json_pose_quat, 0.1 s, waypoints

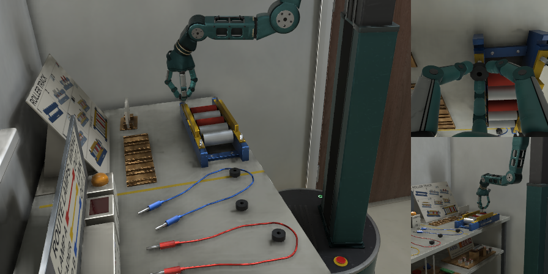R 465 -13 92, 0 0 -100, -95 31 0, 24, tips 0 -20 152, 17 10 152, -18 10 152. Base. Camera 277 1278 603, 8 -88 -46, -100 -7 -5
{"arm": {"position": [0.465, -0.013, 0.092], "rotation": [0.000, 0.589, -0.808, 0.002], "gripper": 0.024, "thumb": [0.000, -0.020, 0.152], "index": [0.017, 0.010, 0.152], "middle": [-0.018, 0.010, 0.152]}, "base": [0.000, 0.000, 0.000]}

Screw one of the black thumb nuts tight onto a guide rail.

{"arm": {"position": [0.465, -0.014, 0.084], "gripper": 0.009, "thumb": [0.000, -0.010, 0.147], "index": [0.005, 0.003, 0.146], "middle": [-0.006, 0.003, 0.146]}}
